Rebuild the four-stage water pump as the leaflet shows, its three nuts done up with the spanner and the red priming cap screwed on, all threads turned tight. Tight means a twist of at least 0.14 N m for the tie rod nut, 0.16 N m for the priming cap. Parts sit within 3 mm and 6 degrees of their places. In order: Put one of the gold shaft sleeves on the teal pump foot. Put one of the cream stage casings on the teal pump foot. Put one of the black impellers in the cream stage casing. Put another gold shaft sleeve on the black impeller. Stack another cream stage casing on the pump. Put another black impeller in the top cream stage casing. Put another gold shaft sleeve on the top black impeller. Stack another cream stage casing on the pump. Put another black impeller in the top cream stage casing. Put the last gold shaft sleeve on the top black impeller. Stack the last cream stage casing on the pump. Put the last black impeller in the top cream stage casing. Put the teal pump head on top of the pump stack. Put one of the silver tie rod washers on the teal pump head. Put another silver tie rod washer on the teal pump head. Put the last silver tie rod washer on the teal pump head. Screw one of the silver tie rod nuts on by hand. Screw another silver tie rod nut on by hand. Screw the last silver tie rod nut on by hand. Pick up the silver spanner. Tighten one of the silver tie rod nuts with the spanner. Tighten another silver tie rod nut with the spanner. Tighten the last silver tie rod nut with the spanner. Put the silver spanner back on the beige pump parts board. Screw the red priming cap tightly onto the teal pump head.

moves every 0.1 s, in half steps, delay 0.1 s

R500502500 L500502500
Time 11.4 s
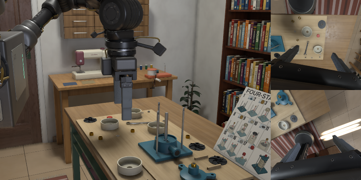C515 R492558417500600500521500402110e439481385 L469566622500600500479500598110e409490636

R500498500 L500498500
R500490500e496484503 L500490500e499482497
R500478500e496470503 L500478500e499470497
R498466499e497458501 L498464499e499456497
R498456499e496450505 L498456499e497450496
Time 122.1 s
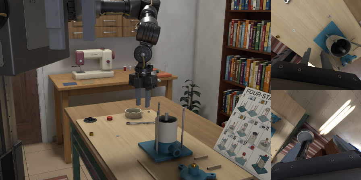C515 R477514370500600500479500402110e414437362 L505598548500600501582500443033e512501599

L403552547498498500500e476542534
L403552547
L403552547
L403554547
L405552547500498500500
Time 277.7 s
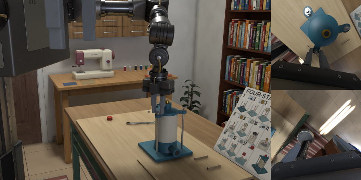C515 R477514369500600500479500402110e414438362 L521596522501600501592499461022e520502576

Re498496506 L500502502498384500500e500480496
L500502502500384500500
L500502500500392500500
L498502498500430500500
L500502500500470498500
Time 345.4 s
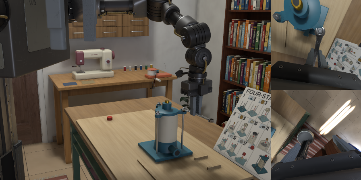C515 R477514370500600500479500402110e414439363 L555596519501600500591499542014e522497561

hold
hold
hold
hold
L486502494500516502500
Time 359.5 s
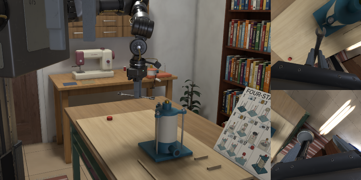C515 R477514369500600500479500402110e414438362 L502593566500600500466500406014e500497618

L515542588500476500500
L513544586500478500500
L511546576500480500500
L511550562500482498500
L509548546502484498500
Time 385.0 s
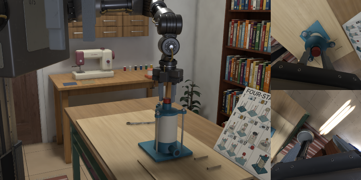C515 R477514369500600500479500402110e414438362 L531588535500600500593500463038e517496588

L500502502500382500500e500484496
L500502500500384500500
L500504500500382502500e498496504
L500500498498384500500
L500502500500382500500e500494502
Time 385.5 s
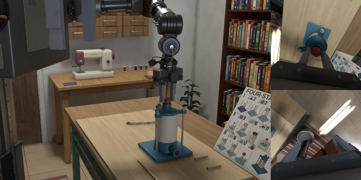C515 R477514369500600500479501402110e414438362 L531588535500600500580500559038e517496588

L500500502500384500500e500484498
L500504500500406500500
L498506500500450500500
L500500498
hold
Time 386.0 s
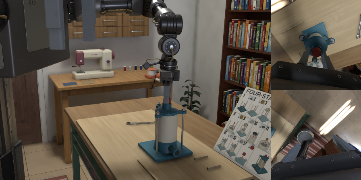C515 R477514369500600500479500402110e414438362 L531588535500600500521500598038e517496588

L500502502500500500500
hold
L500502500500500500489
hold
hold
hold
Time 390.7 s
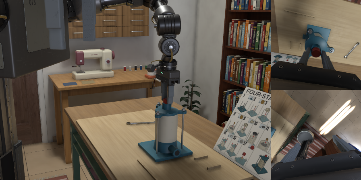C515 R477514369500600500479500402110e414438362 L531589535500600500462500592038e517485583

hold
L500502502500474500500
L500502502500432500500
L500502500500400500500
L500502500500386500500
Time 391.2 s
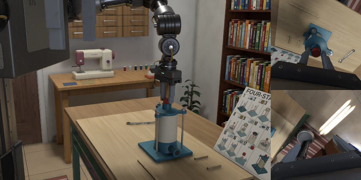C515 R477514370500600500479500402110e414438362 L531589535500600500437500578038e517486584

L500502500500384500500
L500504500500384500500
L500504500500386500500
L500502500500386500500e498504510
L500502502500386500500
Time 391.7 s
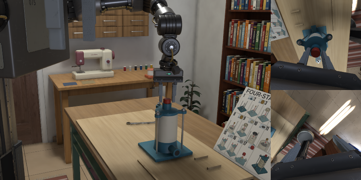C515 R477514370500600500479500402110e414438362 L531589535500600500402500479038e517491586

L500500500500384500500
L500502500500384500500
L500502500500384500500e500506504
L500504500500386500500
L500502500500384500500
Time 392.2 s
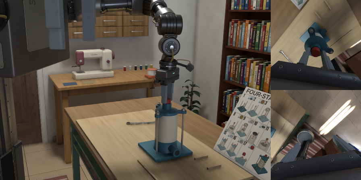C515 R477514370501600500479500402110e414437362 L531588535500600500464500407038e517494588

L498504500500384500500
L500502500500384500500e498504504
L500502500500384500500e498492500
L500502500500384500500e500480494
L500500500500384500500
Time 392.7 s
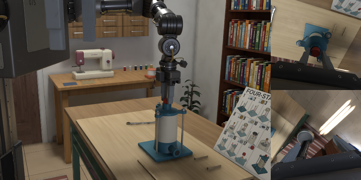C515 R477514370500600500479500402110e414438362 L531589535500600500551500414038e517497589

L500500500500384500500
L500506502500408502500
L500502500500452500500
L500502500
hold
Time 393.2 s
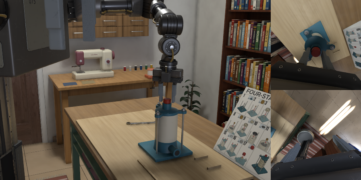C515 R477514370500600500479500402110e414438362 L531589535500600500595500469038e516498589

hold
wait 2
L500502500500500500487
hold
hold
L500502500
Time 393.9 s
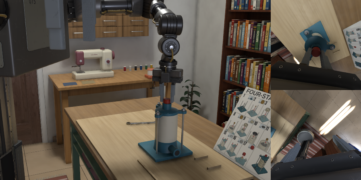C515 R477514370500600500479500402110e414438362 L531589535500600500595500468029e517498589

hold
L500502500500500500495
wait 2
L500502500500524500500
L500502500500568500500
L500502500500602500500e500476492
L500502500500616500500
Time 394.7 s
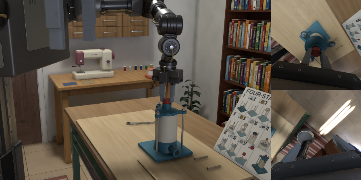C515 R477514370500600500479500402110e414438362 L531589535500600500582500443029e517497589

L500502500500618500500
L500502500500618500500
L500502500500620500500
L502502498500618500500e500472492
L502502498500618500500
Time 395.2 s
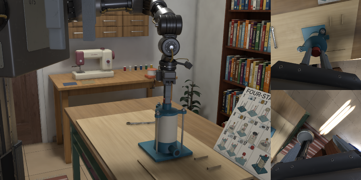C515 R477514370500600500479500402110e414438362 L530589535500600500484500401029e517493587

L502502498500618498500
L502502498500618498500
L500502498500616498500
L500502498500616500500e500478488
L500502496500614500500
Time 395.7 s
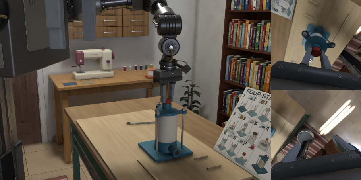C515 R477514370500600500479500402110e414438362 L531589536500600500412500452029e517490586

L500502496500608498500
L500502496500592500500
L498502498500582500500
L500502500500578500500e498496504
L500502500500578500500
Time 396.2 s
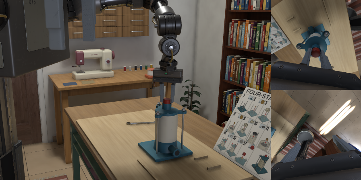C515 R477514369500600500479500402110e414438362 L531589535500600500407500537029e517487584

L500502502500578500500
L502502502500562500500
L502502500500534500500
L500502498500512500500
hold
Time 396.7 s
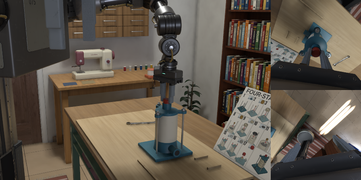C515 R477514370500600500479500402110e414438362 L531589535500600500430500571029e517487584

hold
L500502500500502500510
hold
hold
L500502500
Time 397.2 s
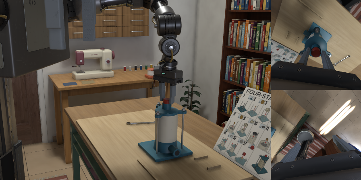C515 R477514369500600500479500402110e414438362 L531589535500600500430500572039e517486584

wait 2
L500492502
L500474504500498500500
L498458516500494500500
L494458534500490500500
L491462556500484500500
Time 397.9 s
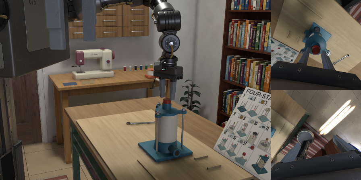C515 R477514369500600500479500402110e414438362 L531584536500600500429500571039e516483586

L489466576500480500500
L487466592500476500500
L485466600500472500500
L485466604500470500500
L485466604500472502500e433482587
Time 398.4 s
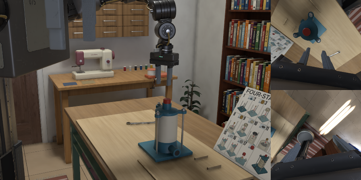C515 R477514370500600500479500402110e414438362 L528574555501600500418501557039e506478605

L487468594500474502500
L487472582500478500500
L491480562502482500500
L495488542502488500500
L498496522
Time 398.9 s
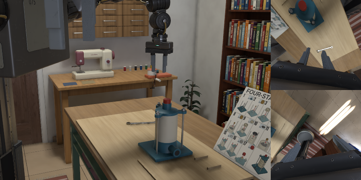C515 R477514370500600500479500402110e414438362 L525566578500600500407500537039e490478624

L500500508
hold
hold
hold
hold
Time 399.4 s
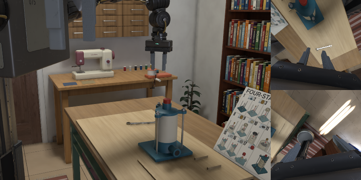C515 R477514369500600500479500402110e414438362 L525566580500600500407500536039e489478625

hold
hold
hold
hold
hold
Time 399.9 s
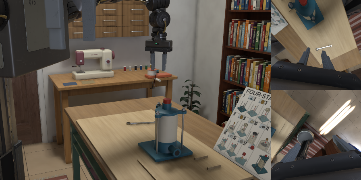C515 R477514370500600500479500402110e414438362 L525566580500600500407500536039e489478625

hold
hold
hold
hold
hold
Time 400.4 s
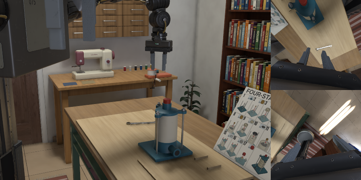C515 R477514369500600500479500402110e414438362 L525566580500600500407500536039e489478625

done
